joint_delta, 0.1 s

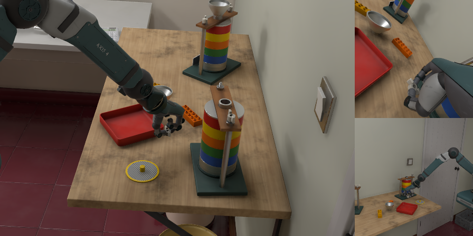R joints -48 43 97 3 0, 470 476 53, 0 0 -100, 67 74 0, 5, tips 18 33 106, 18 60 108, 6 45 63. Torso joints 665. Base. Camera 654 -562 815, -13 82 -55, 98 19 5

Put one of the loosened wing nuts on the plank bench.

R497542503454499495t500503498i502493496m500500500 B500500500
